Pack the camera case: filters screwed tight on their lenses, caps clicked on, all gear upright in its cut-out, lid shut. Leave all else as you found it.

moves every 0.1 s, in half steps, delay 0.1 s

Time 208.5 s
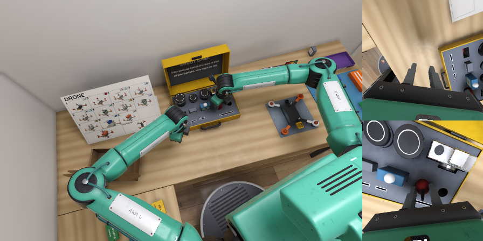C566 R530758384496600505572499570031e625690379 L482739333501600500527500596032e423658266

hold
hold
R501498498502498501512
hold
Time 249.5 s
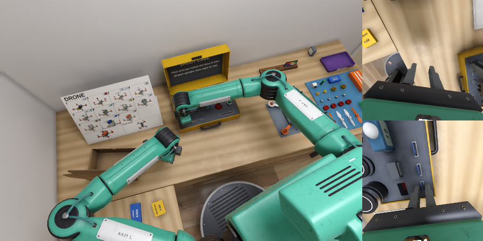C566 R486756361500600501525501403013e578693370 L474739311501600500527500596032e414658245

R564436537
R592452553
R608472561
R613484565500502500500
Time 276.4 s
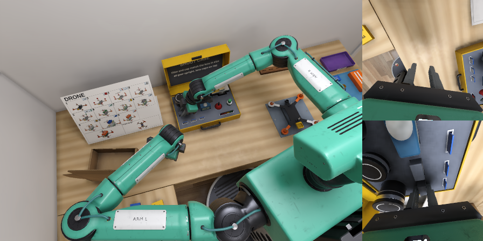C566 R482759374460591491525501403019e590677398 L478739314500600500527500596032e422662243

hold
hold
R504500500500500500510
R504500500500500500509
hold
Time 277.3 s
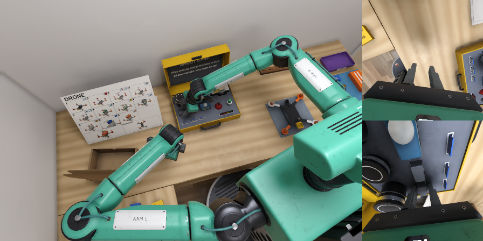C566 R482758374460591490525501403028e590676398 L478739314501600500529500596032e422662243

R503418499 L503498499500564500500e500494504
R509396509502490496537 L503498499500576500500
R521392530504472487500 L501498498502576501500
R534400554511448477500 L503498499500564500500
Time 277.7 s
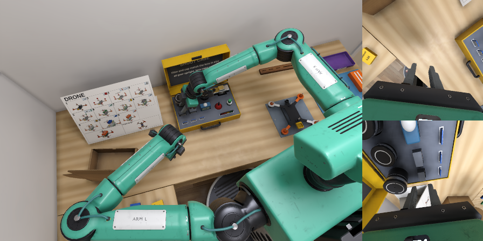C566 R483743375461592490528501404034e592668399 L478739314501600500565500576032e422661243

R542410574519422469500 L503498499500544500500
R546422580526406464500 L502498501500524500500
R546430580534400465500 L501498498
R543430581542398473500
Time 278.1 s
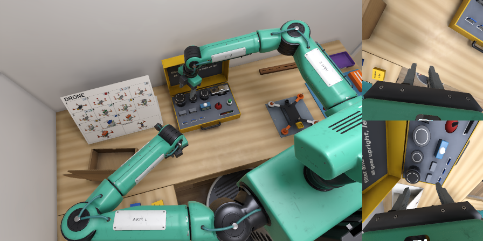C566 R490724389487599489571502430065e591658398 L478739314501600500587499550032e422662243

R541428586546398482500e499438488 L504498497
R538426592545404489500
R535426590538420494500
R531434579529440500500
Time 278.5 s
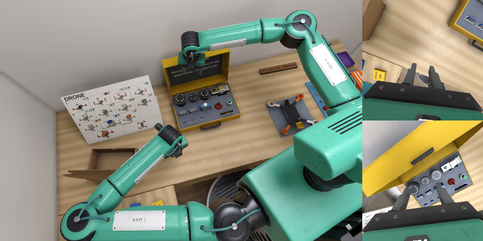C566 R498709407500598518600501495065e592645396 L478739314501600500587499550032e422661243

R525452563517464502500
R519478540508484502500
R511504519
R505518504
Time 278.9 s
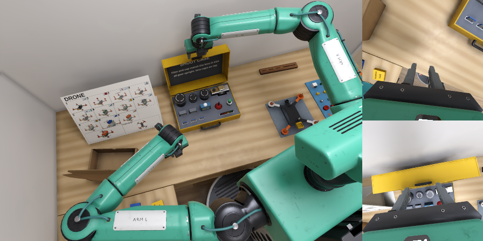C566 R503699420492595530597500525065e601641398 L478739314501600500587499550032e422662242

hold
hold
hold
hold
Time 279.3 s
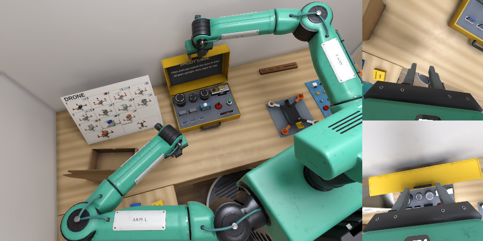C566 R503702421492595530597500525065e601642398 L478739314501600500587499550032e422662242

hold
hold
L506498501
hold
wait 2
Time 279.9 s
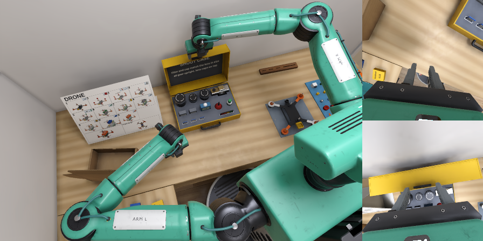C566 R503702421492595530597500525065e601642398 L478739314501600500587499550032e422661243

R502510501
R500522504
R502524505 L502498501
R502516505
R504508502
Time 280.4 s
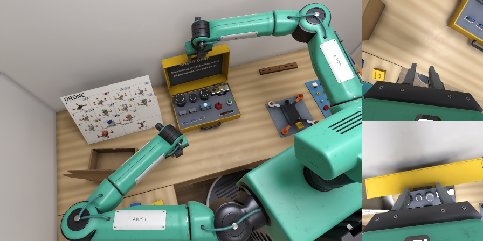C566 R503705422492595530597500525065e600644399 L478739314501600500587499550032e422661243

hold
hold
R503498499500500500460
R503498499500500500460
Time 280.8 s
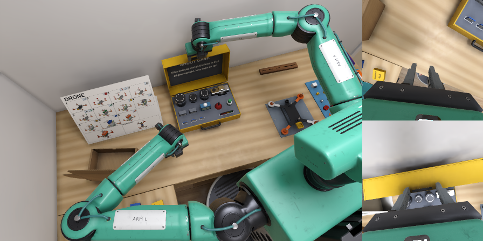C566 R503707422492595530597500525065e600645399 L478739314501600500587499550032e422661243

R503498499500500500460
R505498498500500500490
R504498497500500500490
R504498497500500500490
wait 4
R510494478504500500500
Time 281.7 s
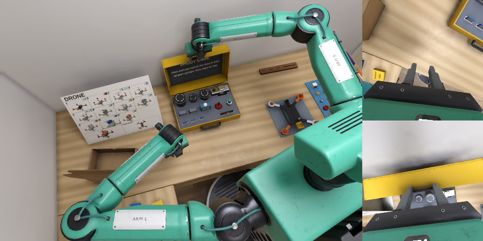C566 R503707422492595530597500525050e600645399 L478739314501600500587499550032e422661243

R515492454510500503500
R523492424516500503500
R528498405520500505500
R530508397522500506500e499468488
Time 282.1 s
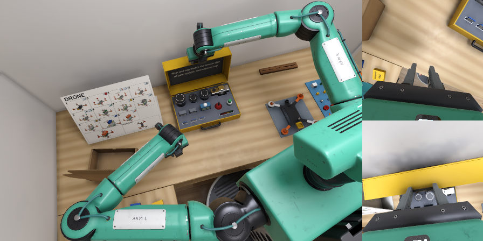C566 R505706414490592538597500525050e603641399 L478739314501600500587499550032e422661243

R530518397522500506500e485472484 Le501492507
R528528400521500503500
R526538404520500505500
R525548410522500506500
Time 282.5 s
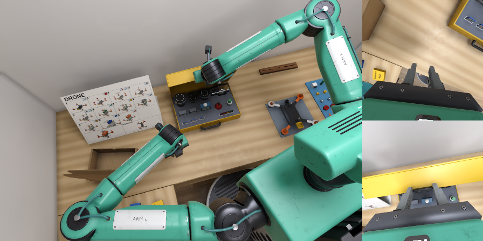C566 R510709393486584553597500525050e601634396 L478739314501600500587499550032e423660243

R525556415522500504500
R522566422522500504500
R521574428522500506500
R520582436522500504500
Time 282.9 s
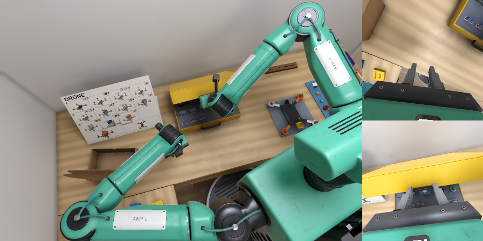C566 R515721376483573566597500525050e588636391 L478739314501600500587499550032e423660244

R518586444522500504500
R515592456522500506500
R513592464522500506500
R509584476520500505500
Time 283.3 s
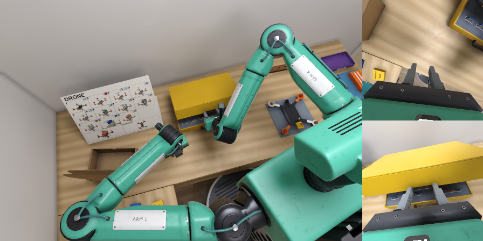C566 R518739364480560577597500525050e569649383 L478739314501600500587499550032e423660244

R508570484516500503500
R506552492512500503500
R504538495508500502500
R505528498504500500500e492532494
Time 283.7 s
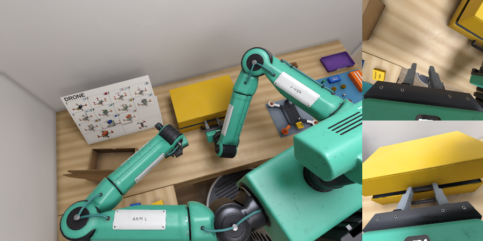C566 R519754360478548585597500525050e558663375 L478739314501600500587499550032e423660244

R504522500503500499500e504536506
R504520500500500500500e506534510
R504518500500500500500e509532509 Le500502500
Re507518508
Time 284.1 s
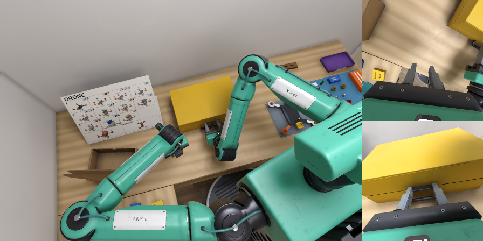C566 R519758359477545587597500525050e557670374 L478739314501600500587499550032e423660244

hold
hold
hold
R504506500495500497522
R505500498
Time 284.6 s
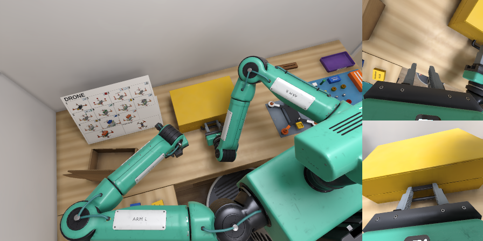C566 R519759359477543587597501525050e557672375 L478739314501600500587499550032e422660244

R509488482
R512468461495500497500
R516440439478500494500
R518416431460500490500e539450539
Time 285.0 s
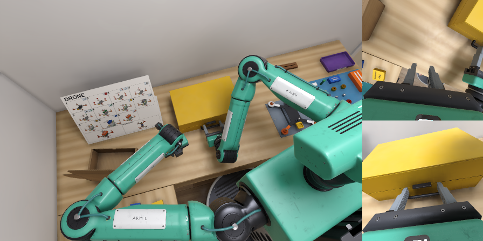C566 R520757356478546586597500525072e557671374 L478739314501600500587499550032e422660244

R520408436452500488500
R518416449454500489500e552440540
R511434463469500492500e530434517
R507456477485500495500e513452502
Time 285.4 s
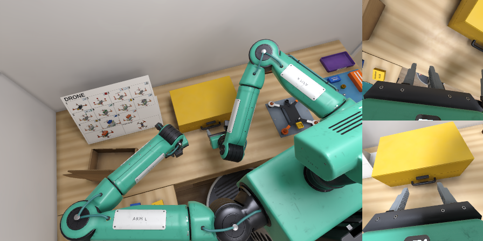C566 R524740343482571568597500525072e566660382 L478739314501600500587499550032e423660244

R503478488e504478500
R502492496
hold
L504498500
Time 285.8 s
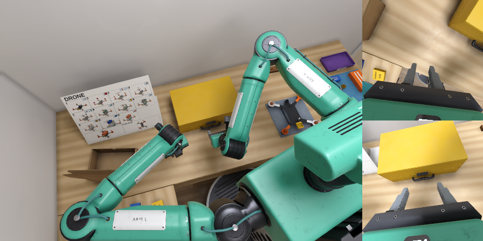C566 R524734339484576563597499526072e567653382 L478739314501600500587499550032e423660244

hold
hold
hold
hold
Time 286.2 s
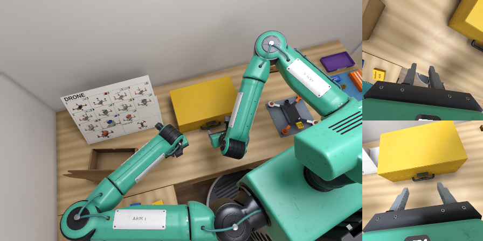C566 R524734340484576563597499526072e567654382 L478739314501600500587499550032e422660244

hold
hold
hold
hold
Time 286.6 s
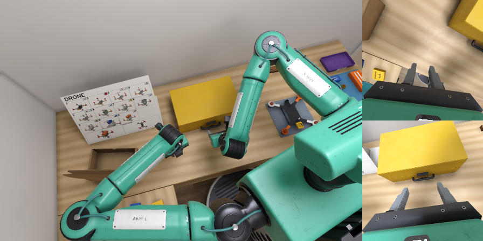C566 R524734340484576563597499526072e567654382 L478739314501600500587499550032e422660244

done
